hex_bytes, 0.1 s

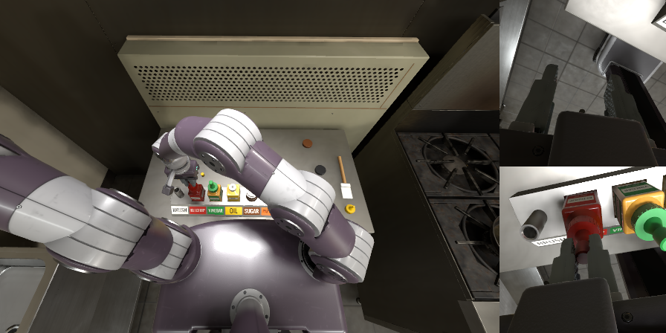R -219 648 307, -1 100 2, 100 1 -2, 14. L -454 613 163, 1 100 0, 97 -1 26, 49. Base. Head 0 60. Camera 1687, 0 87 50, 100 0 0

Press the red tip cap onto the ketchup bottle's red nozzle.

7FF7FC801800800800FEB7FD7FB801800800800799800800800800800
